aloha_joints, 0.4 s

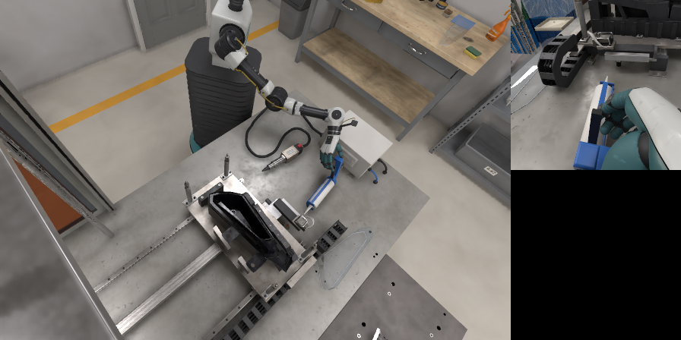R joints 58 15 47 -42 -83 129, 652 -529 136, 57 -39 -73, -58 -82 -2, 54, tips 15 14 124, 21 88 125, 3 79 124, -12 80 122, -28 82 109. Torso joints 278. Base. Camera 291 -1285 1182, 0 51 -86, 97 19 11
[1.017, 0.255, 0.824, -0.734, -1.443, 2.251, 0.56, 0.015, 0.014, 0.124, 0.021, 0.088, 0.125, 0.003, 0.079, 0.124, -0.012, 0.080, 0.122, -0.028, 0.082, 0.109, 0.278, 0.000, 0.000, 0.000]

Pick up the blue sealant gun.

[0.840, 0.324, 1.143, -0.585, -1.371, 2.049, 0.41, 0.018, 0.036, 0.121, 0.021, 0.067, 0.123, 0.004, 0.079, 0.125, -0.012, 0.079, 0.122, -0.028, 0.082, 0.109, 0.278, 0.000, 0.000, 0.000]
